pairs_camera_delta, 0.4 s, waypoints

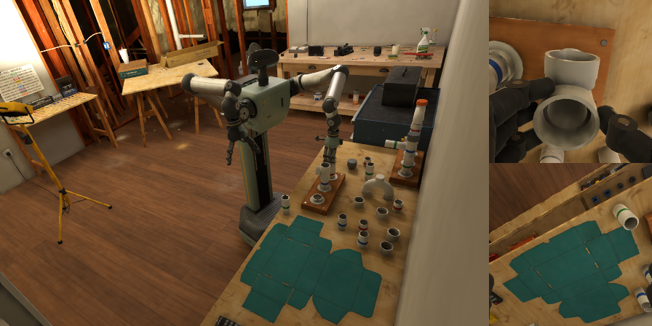R -9 -35 1326, 22 88 43, 83 -40 40, 126, tips 0 -75 145, 23 74 147, 0 74 147, -23 74 147. L 488 -26 1624, 10 84 54, 51 -51 69, 44, tips 0 29 144, 23 -21 145, 0 -33 147, -23 -26 146. Base. Camera 1102, -13 -82 -55

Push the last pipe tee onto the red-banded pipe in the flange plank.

R: position x=+0 y=+0 z=+0 ring ring_x=+0 ring_y=+0 ring_z=+0 | L: position x=+0 y=+1 z=+0 rotation rx=+0.0 ry=+0.0 rz=+0.0 grip=+3 thumb thumb_x=+0 thumb_y=+2 thumb_z=+0 index index_x=+0 index_y=-2 index_z=+0 middle middle_x=+0 middle_y=-2 middle_z=+0 ring ring_x=+0 ring_y=-2 ring_z=+0 | base forward=+0 left=+0 turn_left=+0.0
